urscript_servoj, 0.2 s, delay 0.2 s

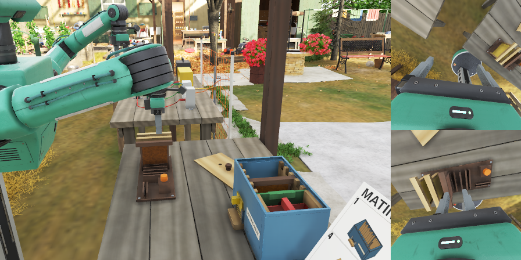R joints 108 14 -102 102 -75 80 90, 497 38 194, 0 -1 -100, -8 -100 1, 33. L joints 164 81 -129 116 115 -116 57, 382 462 381, 0 0 -100, 34 -94 0, 110. Torso joints 610. Base. Camera 410 -1004 576, 20 92 -35, 98 -21 -1
servoj([1.8818, 0.2370, -1.7752, 1.7862, -1.3015, 1.3894, 1.5759]) # right
rq_move(179) # right
servoj([2.8614, 1.4141, -2.2538, 2.0210, 2.0067, -2.0240, 0.9948]) # left
rq_move(0) # left
set_torso([0.610])
set_base([0.000, 0.000, 0.0000])

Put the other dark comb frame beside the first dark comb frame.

servoj([1.8587, 0.1462, -1.7792, 1.7959, -1.3248, 1.3515, 1.6749]) # right
servoj([2.8607, 1.4116, -2.2536, 2.0215, 2.0086, -2.0220, 0.9969]) # left
set_base([0.000, 0.000, -0.0002])
